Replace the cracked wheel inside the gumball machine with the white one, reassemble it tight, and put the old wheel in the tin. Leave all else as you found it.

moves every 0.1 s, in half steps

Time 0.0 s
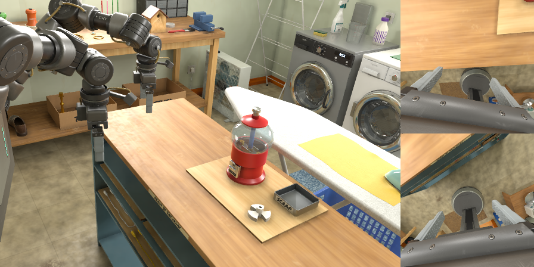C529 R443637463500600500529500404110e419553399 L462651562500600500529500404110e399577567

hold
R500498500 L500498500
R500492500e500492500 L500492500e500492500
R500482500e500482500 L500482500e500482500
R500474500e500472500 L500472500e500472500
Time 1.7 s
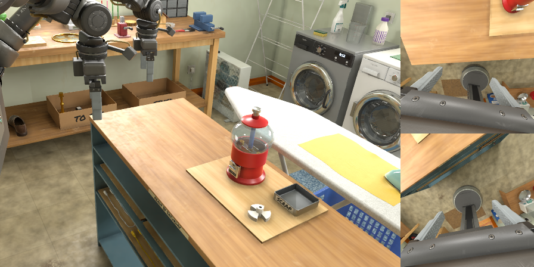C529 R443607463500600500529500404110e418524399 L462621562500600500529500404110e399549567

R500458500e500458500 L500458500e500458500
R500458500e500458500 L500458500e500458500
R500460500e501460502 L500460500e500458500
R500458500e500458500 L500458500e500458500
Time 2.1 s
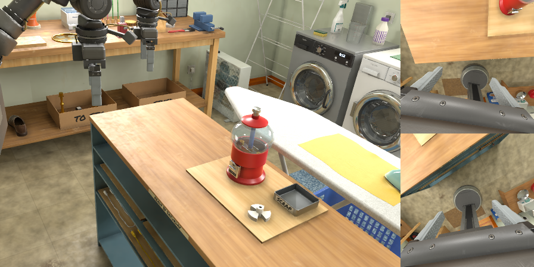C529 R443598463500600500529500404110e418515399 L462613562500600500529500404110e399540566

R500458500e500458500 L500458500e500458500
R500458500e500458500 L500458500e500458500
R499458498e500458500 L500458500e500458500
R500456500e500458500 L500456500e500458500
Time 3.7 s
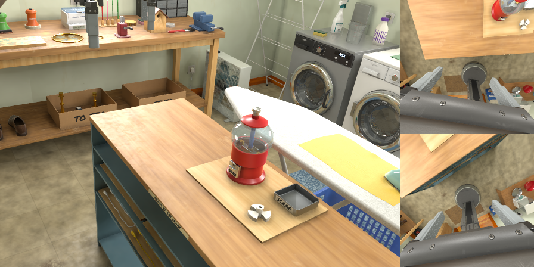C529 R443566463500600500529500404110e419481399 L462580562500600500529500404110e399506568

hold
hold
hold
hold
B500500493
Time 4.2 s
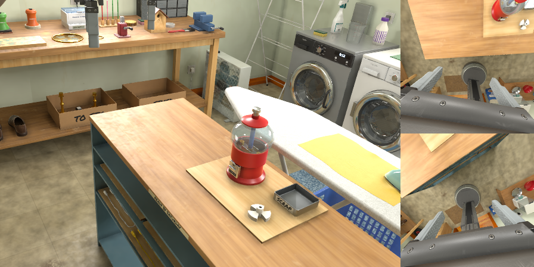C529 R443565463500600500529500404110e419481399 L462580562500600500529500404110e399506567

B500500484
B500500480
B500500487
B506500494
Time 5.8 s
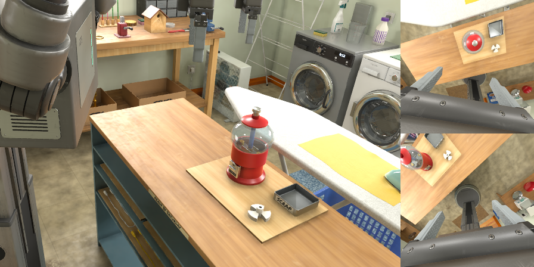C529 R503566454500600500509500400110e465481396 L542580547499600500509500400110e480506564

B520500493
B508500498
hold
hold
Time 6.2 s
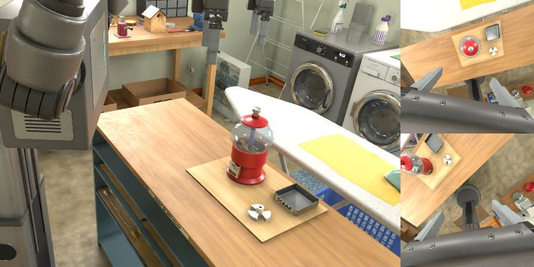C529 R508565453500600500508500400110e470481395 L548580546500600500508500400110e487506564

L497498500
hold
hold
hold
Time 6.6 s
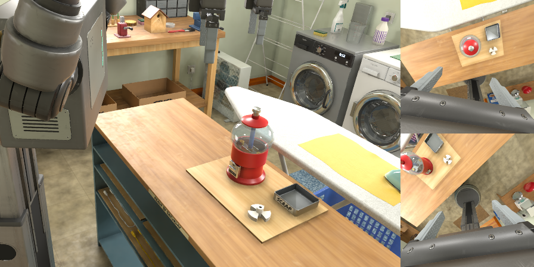C529 R508565452500600500508500400110e470481395 L548580546500600500508500400110e486506564

hold
hold
hold
hold
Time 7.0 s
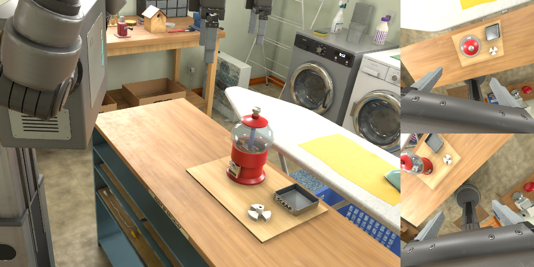C529 R507565453500600500508500400110e470481395 L547580546500600500508500400110e486506564

L503502500500504500500
L503504500500510500500
L502506499500520500500
L500510500500530500495
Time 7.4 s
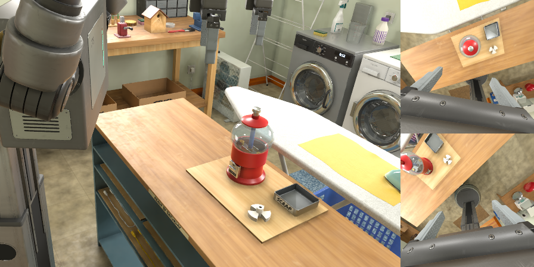C529 R508565453500600500508500400110e470481395 L548580546500600500500500400110e487506564

L500514500500542500500
L502516499500550500496
L506518498500558500500
L506520498500564500497e507510505
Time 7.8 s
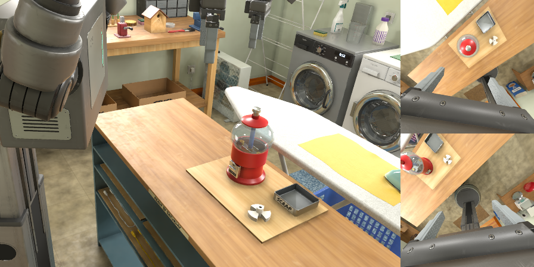C529 R507565453500600500508500400110e470481395 L548584545500600500464500407102e487506564

L504522499500566500500
L503522500500566500497e509514508
L503520500500566500500e508512507
L504522499500566500497e508512507
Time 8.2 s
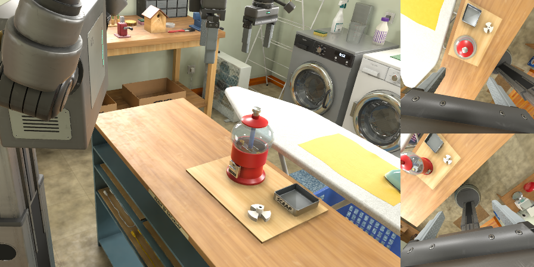C529 R507565453500600500508500400110e470481395 L549589545500600500424500435096e489509566

L503522497500566500500e509516508
L505522496500566500497e509518508
L504522499500566500500e507512505
L504520499500566500497e508514507
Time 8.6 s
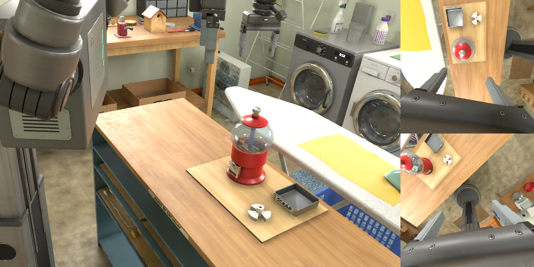C529 R507565453500600500508500400110e470481395 L550593545500600500402500479090e491512567

L504520499500566500500e508514507
L504520499500566500497e507512505
L504520499500566500500e508516507
L504522499500568500497e508518507
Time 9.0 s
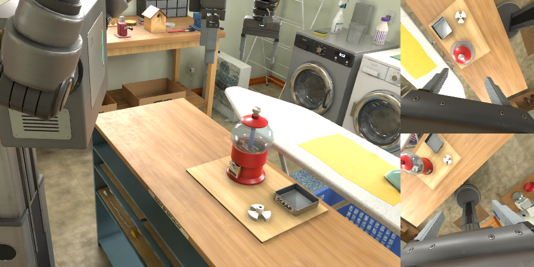C529 R507565453500600500508500400110e470481395 L551598545500600500404500528084e493515568

L504522499500566500500e507514505
L504520499500566500497e508516507
L504520499499566498500
L504522499500566500497
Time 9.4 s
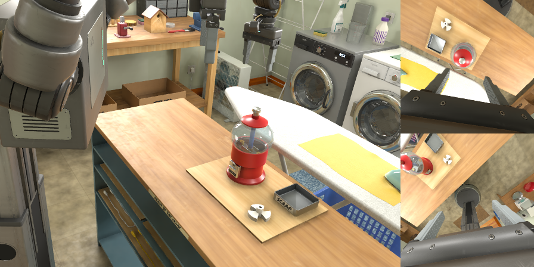C529 R507565453500600500508500400110e470481395 L552603545500600500429500570078e495519569

L503522497500566500500e507512499
L503520497500564500497e509522508
L504520499500566500500
L506522501500566500497
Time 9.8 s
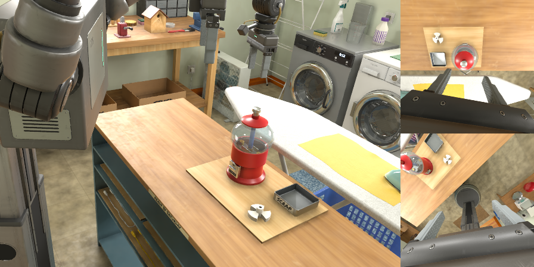C529 R507565453500600500508500400110e470481395 L553607544500600500471500596072e497522569

L504522499500566500500e509518505
L502522499500566500497e509524511
L503522500500566500500
L504522499500566500497
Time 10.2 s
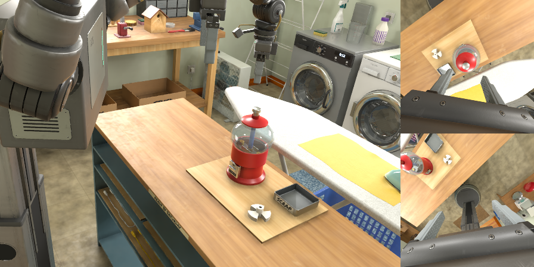C529 R507565453500600500508500400110e470481395 L554612544499600500520500598066e499525569

L504520499499566498500e508518504
L503520497499566498497e509524508
L504520499500566500500e508518504
L504522499500566500497e508518501
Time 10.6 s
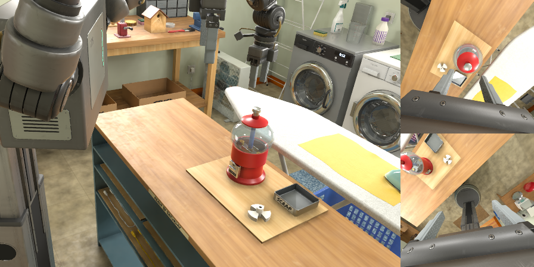C529 R507565453500600500508500400110e470481395 L555617544500600500564500577060e501529570

L504522499500566500500e507514499
L504522499500566500497e507514499
L504520499500566500500e507512499
L503520497500566500496e507520502
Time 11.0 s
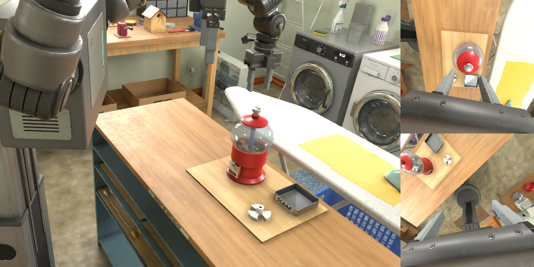C529 R507565453500600500508500400110e470481395 L556621544500600500593500538054e502532569

L504522499500568500500e506516501
L504522499500566500500e506514501
L504518499500562500500
L503518500500554500496
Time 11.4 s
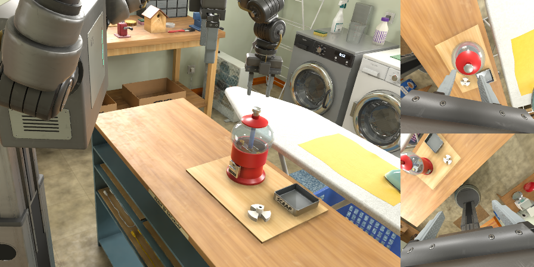C529 R507565453500600500508500400110e470481395 L557626544500600500599500490050e504535569

L502514499500546500500
L502510499500536500500
L502506499500524500500
L502504499499514498500
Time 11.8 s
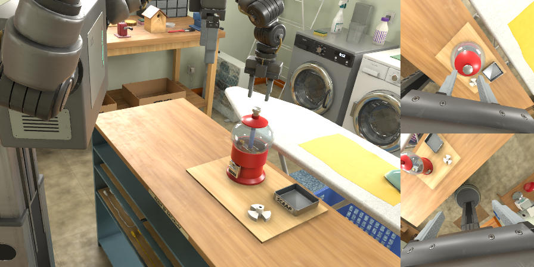C529 R507565453500600500508500400110e470481395 L557628543500600500593500463046e505535568

hold
hold
hold
hold
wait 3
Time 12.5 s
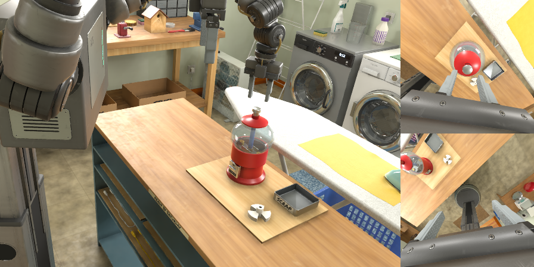C529 R507565453500600500508500400110e470481395 L557629543500600500592500461046e504535568

L498504501
L498508501500502500500
L500516500
L502522499500502500500
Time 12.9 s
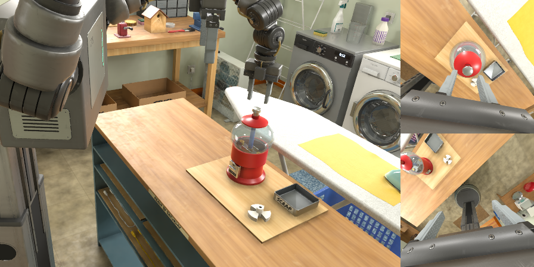C529 R507565453500600500508500400110e470481395 L557631544500600500592500460046e505536568

L502530499500504500500
L502536499500504500500
L500534500500504500500
L500526500500504500500
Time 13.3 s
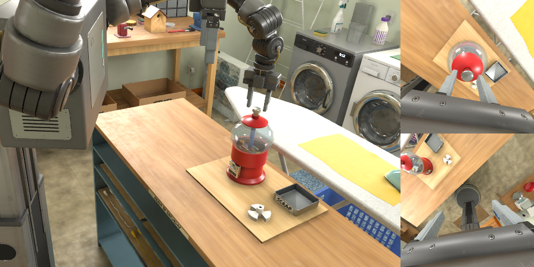C529 R507565453500600500508500400110e470481395 L557638543500600500590500457046e506541568

L500518500
L502510499
hold
hold
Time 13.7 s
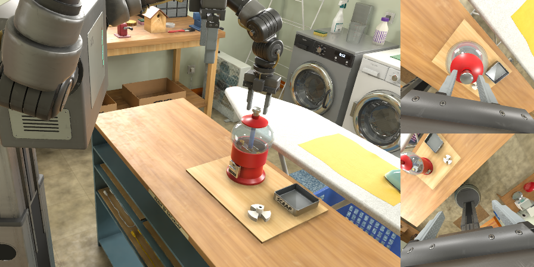C529 R507565453500600500508500400110e470481395 L558640543500600500590500456046e507542568

L497500500500500500477
hold
hold
hold
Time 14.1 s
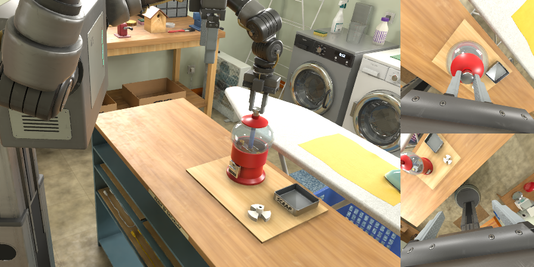C529 R507565453500600500508500400110e470481395 L557640543500600500590500456028e507542568

hold
hold
L502500499500456500500e500518510
L500500500500410500500
L500500500500390500500
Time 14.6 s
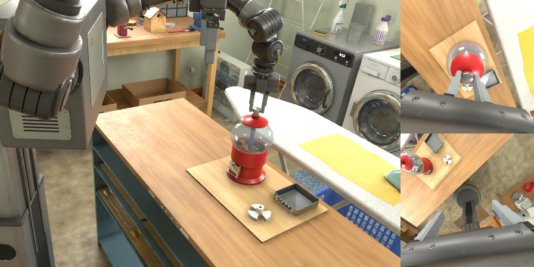C529 R507565453500600500508500400110e470481395 L557640543500600500600500497028e507545570

L500500500500396500500
L500500500500434500500
L500500500500476500500
hold
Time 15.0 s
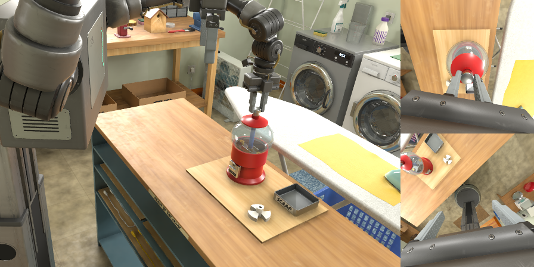C529 R507565453500600500508500400110e470481395 L557640543500600500593500536028e507548571

hold
L500500500500458500500
L500500500500416500500
L500500500500398500500
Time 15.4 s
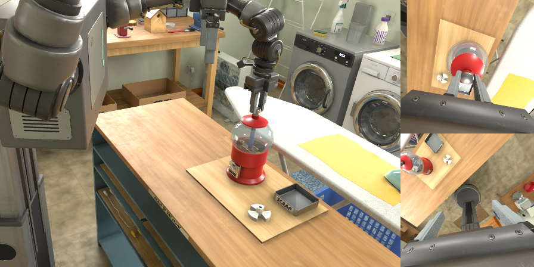C529 R507565453500600500508500400110e470481395 L557640543500600500572500569028e507550572

L500500500500398500500e500508503
L500500500500398500500e500494497
L500500500500398500500
L500500500500398500500e500498500
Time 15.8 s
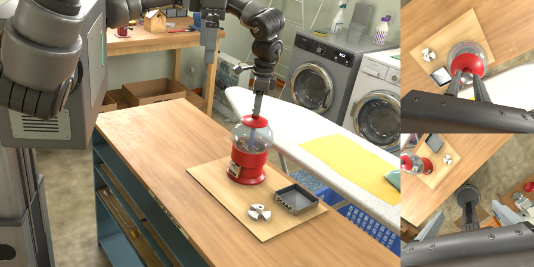C529 R507565452500600500508500400110e470481395 L557640543500600500505500600028e507551572

L500500500500398500500
L500500500500398500500e500502500
L500500500500398500500e500496497
L500500500500396500500
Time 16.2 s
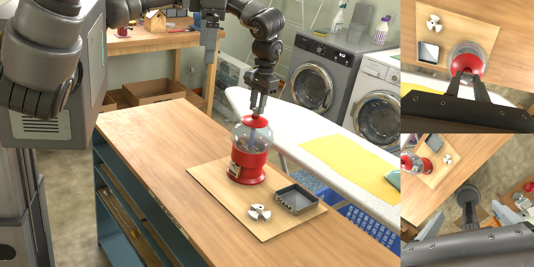C529 R507565453500600500508500400110e470481395 L557640543500600500435500576028e507551572

L500500500500398500500e500498500
L500500500500396500500
L500500500500398500500e500500500
L500500500500398500500e498498501
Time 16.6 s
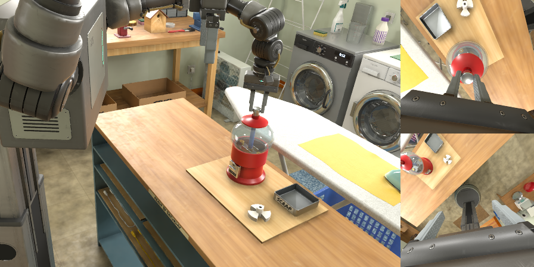C529 R507565453500600500508500400110e470481395 L557640543500600500400500509028e507552573

L500500500500398500500e500494497
L500500500500396500500
L500500500500396500500e502498496
L500500500500398500500
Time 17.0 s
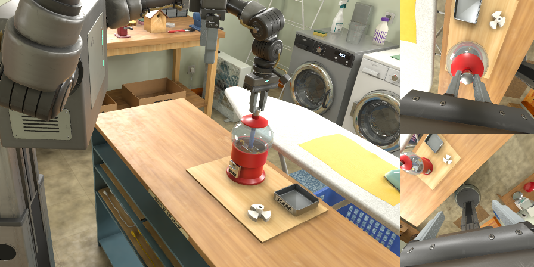C529 R507565453500600500508500400110e470481395 L557640543500600500422500438028e507551572

L500500500500398500500e500498500
L500500500500398500500e500498500
L500500500500398500500e500496497
L500500500500396500500e500502500
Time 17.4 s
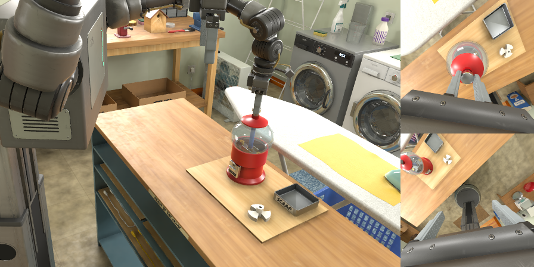C529 R507565453500600500508500400110e470481395 L557640543500600500486500401028e507551572

L500500500500404500500
L500500500500440500500
L500500500500478500500
hold
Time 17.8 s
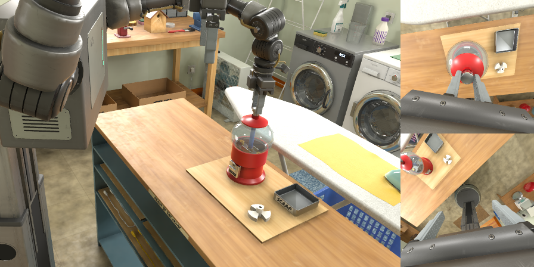C529 R507565453500600500508500400110e470481395 L557640543500600500523500403028e507553573

hold
L500500500500500500510
L500500500500500500507
hold
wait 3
